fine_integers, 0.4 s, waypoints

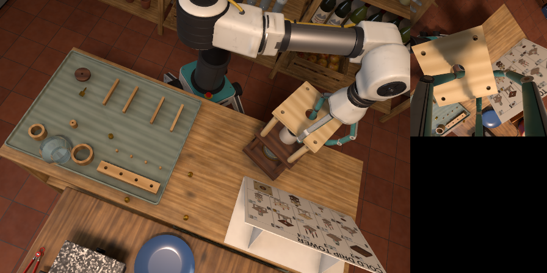R 633 -166 334, -1 0 -100, 85 -52 -1, 76, tips 0 -43 199, 39 23 200, -38 23 200. Base. Camera 709 -683 1037, -27 31 -91, 50 85 15
63315,-16591,33389,-27365,-15302,96,7551,0,-4290,19946,3872,2314,19976,-3802,2306,19976,0,0,0

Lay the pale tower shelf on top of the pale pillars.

63066,-16515,33439,-27338,-15290,118,6089,0,-2408,19652,2330,958,19677,-2243,1091,19686,-9,5,-1
